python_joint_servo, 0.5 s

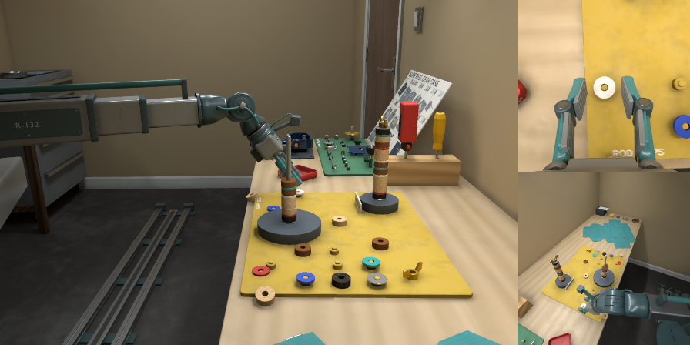R joints 1 90 91 99 -14 -55 23, 829 -58 58, 56 -20 -80, -34 -94 0, 42. Torso joints 554. Base. Camera 448 -1092 424, 25 92 -30, 96 -27 -3
arm.servo_j([0.018, 1.565, 0.091, 0.099, -0.236, -0.962, 0.404])
arm.gripper.move(0.042)
torso.move(0.554)
base.move(0.000, 0.000, 0.000)

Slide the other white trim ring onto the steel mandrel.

arm.servo_j([0.021, 1.528, 0.095, 0.103, -0.240, -0.926, 0.411])
